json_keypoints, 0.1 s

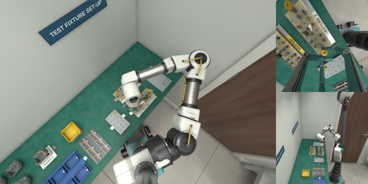R 360 -87 82, 0 1 -100, -74 67 0, 38, tips 0 37 173, 17 11 200, -17 10 200. Base. Camera 152 -30 938, 33 -15 -93, -42 -91 0
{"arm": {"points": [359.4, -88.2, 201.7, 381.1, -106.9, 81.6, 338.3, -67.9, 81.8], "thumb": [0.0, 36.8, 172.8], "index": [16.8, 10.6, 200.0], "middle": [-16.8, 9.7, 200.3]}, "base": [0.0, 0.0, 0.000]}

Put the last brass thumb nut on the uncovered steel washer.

{"arm": {"points": [360.6, -90.1, 194.7, 377.5, -103.1, 74.7, 346.1, -74.3, 74.7], "thumb": [0.0, 36.4, 172.9], "index": [9.0, 9.1, 197.9], "middle": [-8.1, 8.8, 198.2]}, "base": [0.1, -0.2, 0.000]}
